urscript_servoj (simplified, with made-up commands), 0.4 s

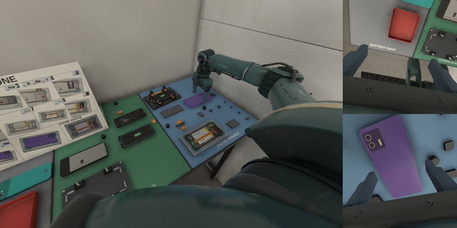R joints 71 60 -73 66 -99 87 -79, 513 -484 44, -1 0 -100, -99 11 1, 88. L joints 106 72 -78 116 -72 112 -132, 356 326 273, 0 0 -100, 0 -100 0, 110. Torso joints 402. Base. Head -32 45. Camera 99 -43 480, 60 -37 -71, -53 -85 0
right: servoj([1.2340, 1.0457, -1.2689, 1.1472, -1.7286, 1.5173, -1.3787])
right: rq_move(52)
left: servoj([1.8554, 1.2587, -1.3534, 2.0274, -1.2593, 1.9625, -2.3003])
left: rq_move(0)
set_torso([0.402])
set_base([0.000, 0.000, 0.0000])
set_head([-0.5549, 0.7842])

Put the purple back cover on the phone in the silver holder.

right: servoj([1.2363, 1.0133, -1.2749, 1.0853, -1.7334, 1.5052, -1.5039])
set_head([-0.5521, 0.7840])
